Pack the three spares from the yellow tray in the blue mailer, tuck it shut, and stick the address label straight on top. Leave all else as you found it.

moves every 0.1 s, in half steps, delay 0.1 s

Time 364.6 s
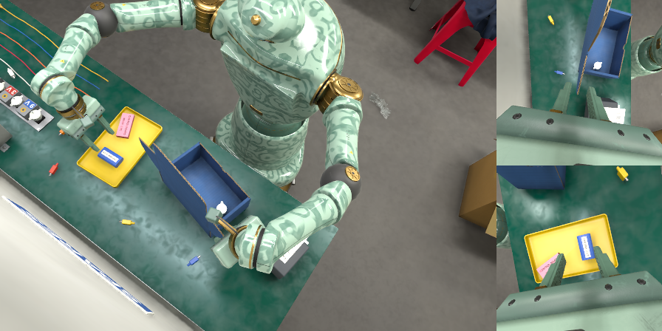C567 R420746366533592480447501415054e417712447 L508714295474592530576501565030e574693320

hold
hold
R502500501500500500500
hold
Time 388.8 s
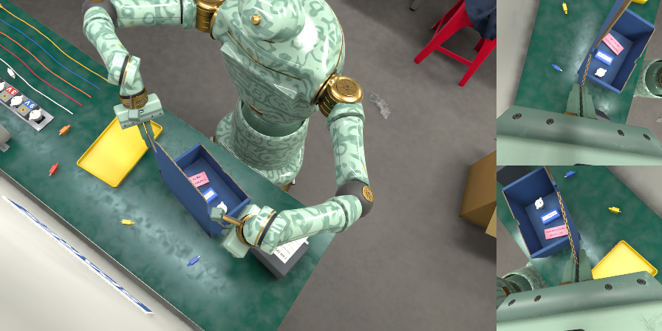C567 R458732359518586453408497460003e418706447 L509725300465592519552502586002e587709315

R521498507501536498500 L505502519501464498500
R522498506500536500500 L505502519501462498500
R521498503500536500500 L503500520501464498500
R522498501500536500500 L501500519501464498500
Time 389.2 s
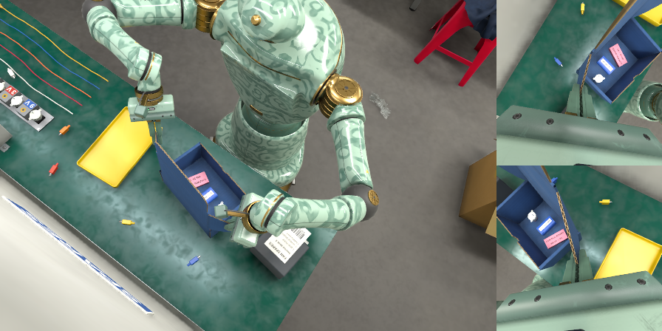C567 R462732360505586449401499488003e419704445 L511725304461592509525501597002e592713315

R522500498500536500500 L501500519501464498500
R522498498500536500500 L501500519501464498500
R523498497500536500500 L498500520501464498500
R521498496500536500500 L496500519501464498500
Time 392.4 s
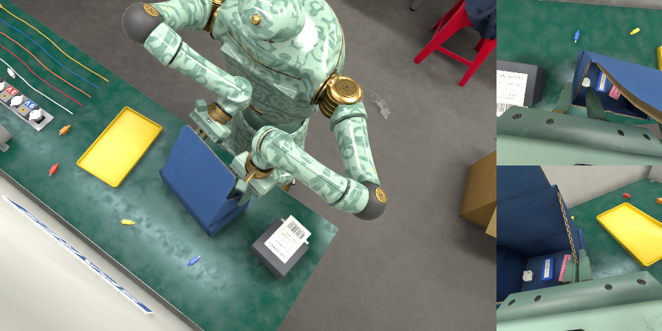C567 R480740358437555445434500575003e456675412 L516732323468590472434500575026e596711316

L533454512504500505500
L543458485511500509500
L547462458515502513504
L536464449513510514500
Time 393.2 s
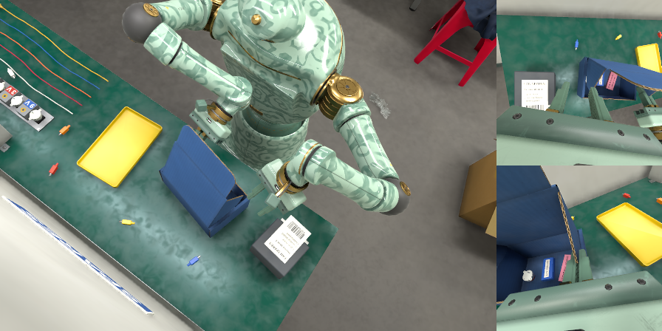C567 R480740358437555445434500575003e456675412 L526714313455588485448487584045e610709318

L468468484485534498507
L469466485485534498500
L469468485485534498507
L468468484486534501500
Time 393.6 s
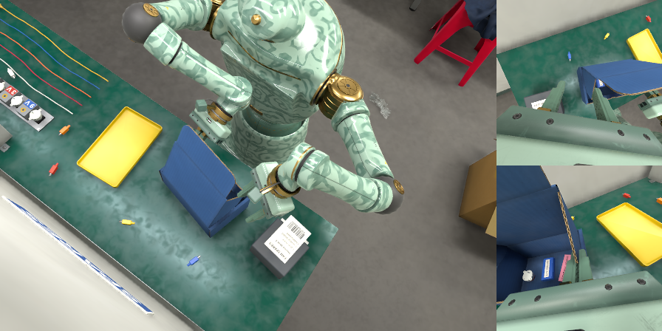C567 R480740358437555445434500575003e456675412 L519707309453587488472498596059e603704317

L468466484486536501507
L470466483485536498500
L469468485485534498507
L468468487486534501500
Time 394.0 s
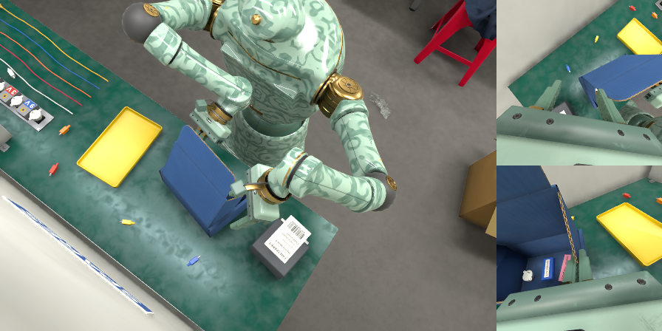C567 R480740358437555445434500575003e456675412 L511700306450586492499509600073e596698318

L468470491486534501500
L461476508487534499500
L455484527487536499500
L449492545488536500500
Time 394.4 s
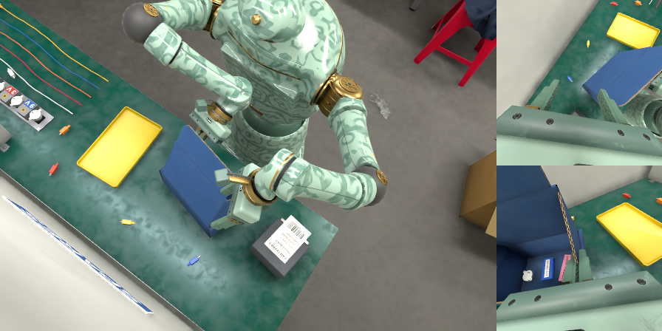C567 R480740358437555445434500575003e456675412 L503695306449586497526519595073e588693319

L446500559490536501503
L445502565491536500500
L445500565491536500500
L445500565493536501500
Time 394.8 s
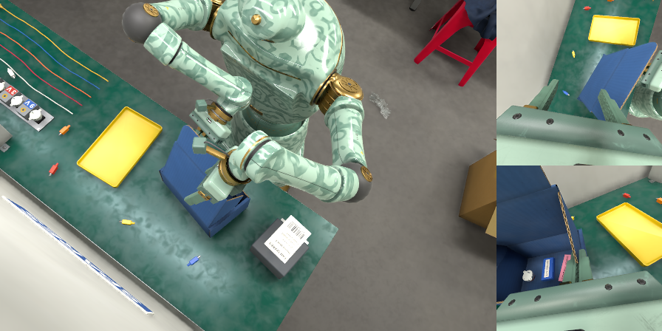C567 R480740358437555445434500575003e456675412 L491695319449586505551526582076e579691320

L449502565493536501500
L462508563493530501500
L481512558495524502500e477516501
L509518549
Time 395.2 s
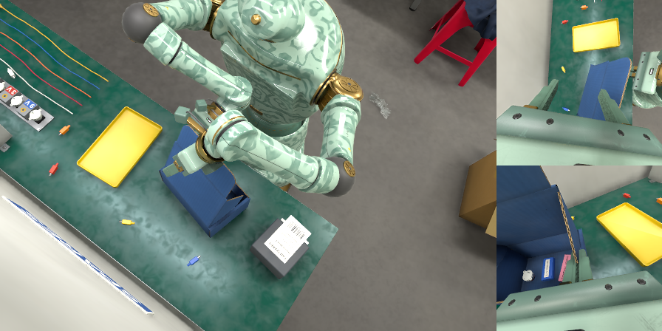C567 R480740358437555445434500575003e456675412 L482696334451586513570530565076e569689323

L532524541500504500500
L541530537
L538536535
L532546529
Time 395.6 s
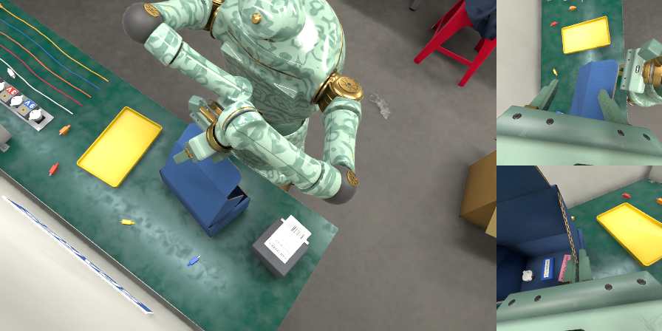C567 R481741358437554444434500575003e457675411 L487701341451586513572531562075e572695320

L524552523503500495500
L512558511507500492500
L502562501508502491497
L492562493511502488500
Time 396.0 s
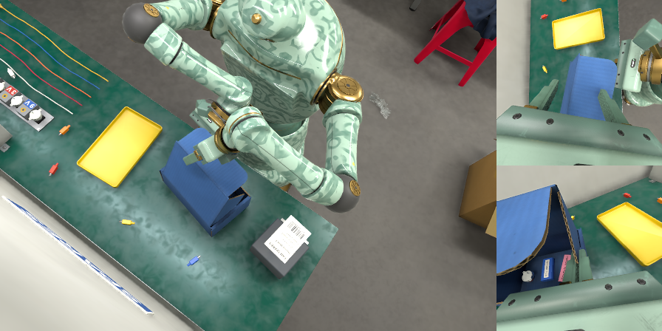C567 R481741358438555444434500575003e456675411 L492713345453587515572528563075e576702317

L486558485513500485494
L484552484515500481500
L484542484518500480494
L488530489514498483500
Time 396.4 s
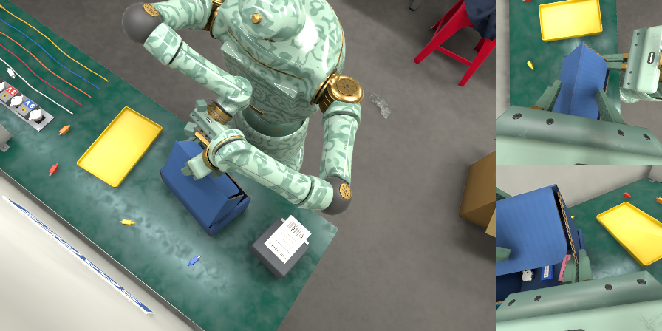C567 R481741358438555445434500575003e456675411 L489724343464590525575512564060e573708317

L493518492510498487494
L498508496506500494500
R502500501501500498500 L499504497501500498496
hold
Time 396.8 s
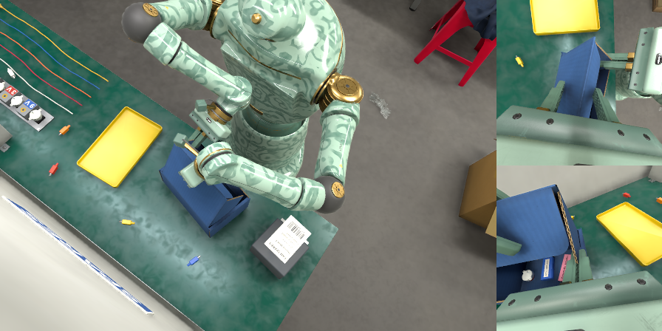C567 R480741358438556445434500575003e456675412 L488727342471590532576501565050e569708318

L498502499500498500494
hold
hold
hold
R500500500501500498524
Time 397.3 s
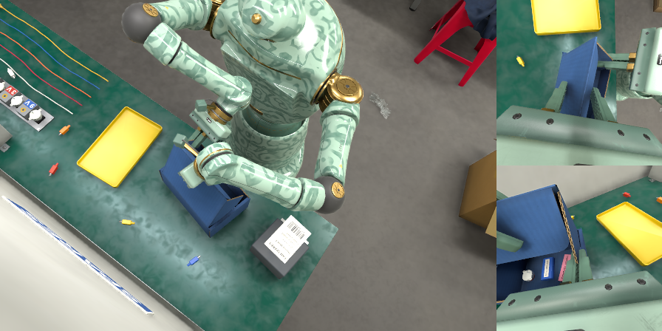C567 R481741358438556445434500575003e456675412 L487727342471590531576502565045e569708318

hold
hold
hold
R504498505501500498500
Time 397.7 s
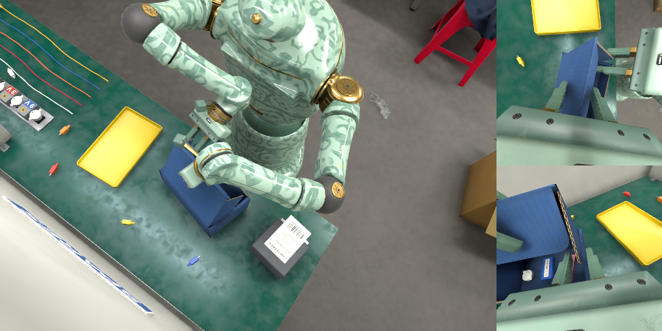C567 R480741358438556445434500575027e456675412 L487727342471590531576502565045e569708318

R508500509505502496500
R516500516509502492500e502494504
R525502521512502486500e502492505
R529502526513502485500
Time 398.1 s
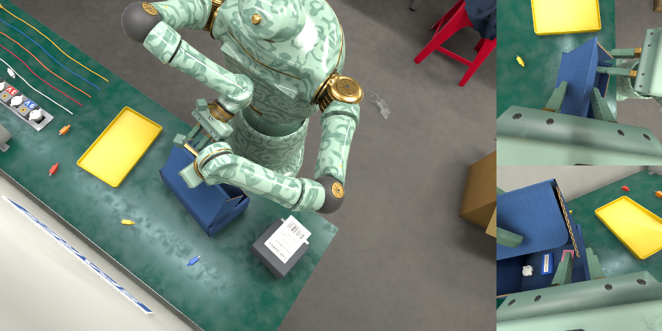C567 R483741361440562449435500576027e456675412 L487727342471590531576502565045e569708318

R529500526513502485500
R524500523512500486500
R516500516510500490500
R506500515508500491500
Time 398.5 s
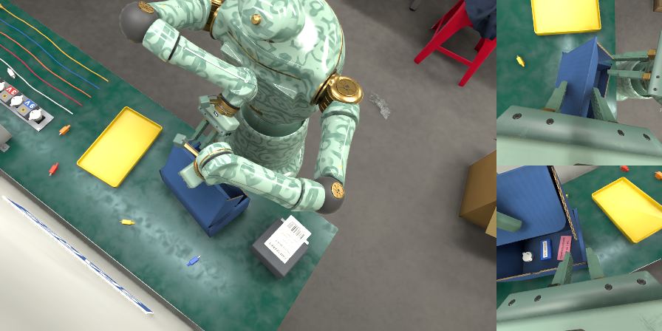C567 R489741365448573455435500576027e454676412 L487727342471590531576502565045e569708318

R494498519506500490500
R481494529507500483500
R472492542512500475500
R464490544512498470500
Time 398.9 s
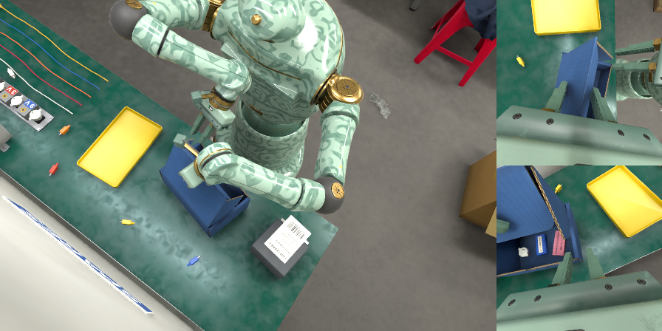C567 R487741371457581460435503576027e447678416 L487727342471590531576502565045e569708318

R458490534513498468500
R457492508513498466500
R456494477509496464500
R452494459505496464500
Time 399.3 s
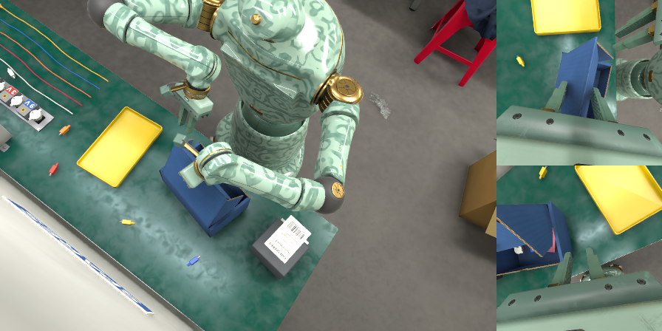C567 R479739376477591466436512576027e430687432 L487727342471590531576502565045e569708318

R454496451504496465500
R456502448504496465500
R458506444505496464500
R460510441505496464500
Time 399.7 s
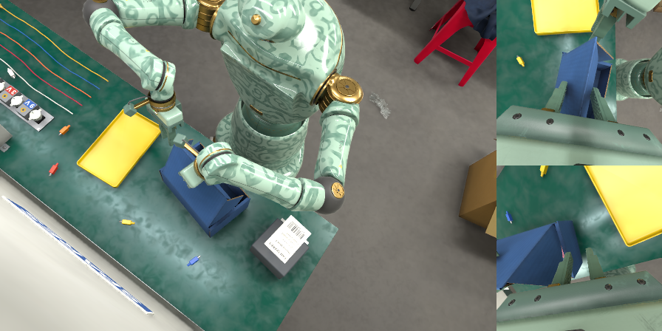C567 R468739366504595469438527574027e422698439 L487727342471590531576502565045e569708318

R464516438504496465500
R469522434504496465500
R471522433504496465500
R490526428502496471500
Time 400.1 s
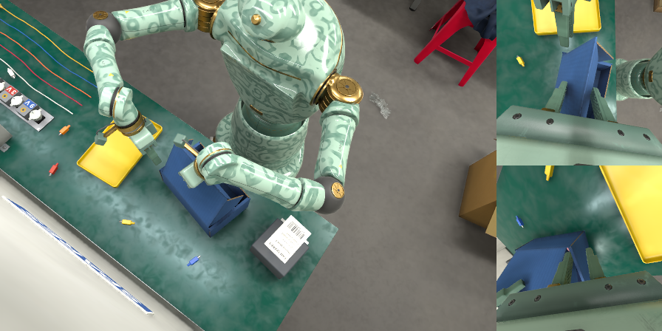C567 R458743350535590473447543573027e422708435 L487727342471590531575502566045e569708318

R524530426501498482500
R547528433500500491500 L503504502497500501500
R553524447 L504508505494500506500
R550516469 L508512509489500512500
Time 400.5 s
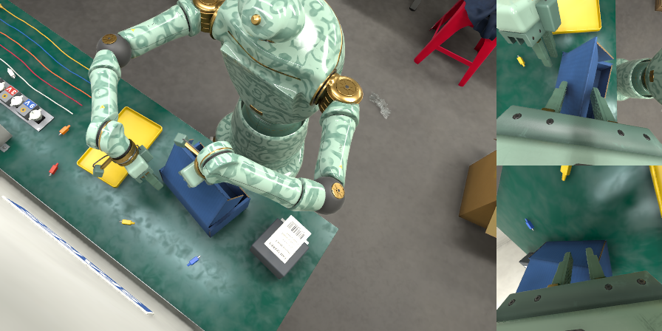C567 R463749335547585475452549573027e429714421 L488728342470591530575504566045e569708318

R543508490 L512516516483500518500
R529504502 L513520517478502522500
L515524518477502524500
L514526515476500526500
